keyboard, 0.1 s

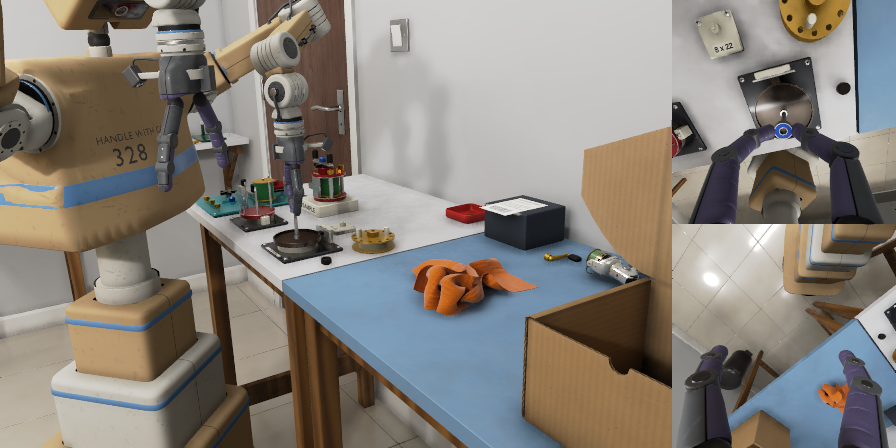R -197 153 803, 0 100 0, 31 0 95, 126, tips 0 -74 146, 0 74 147. L -102 320 1204, 0 100 0, 28 0 -96, 16, tips 0 16 146, 0 -17 146. Base. Camera 1236, -2 29 96, 100 5 0

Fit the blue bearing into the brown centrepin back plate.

L> a1 f1 x15
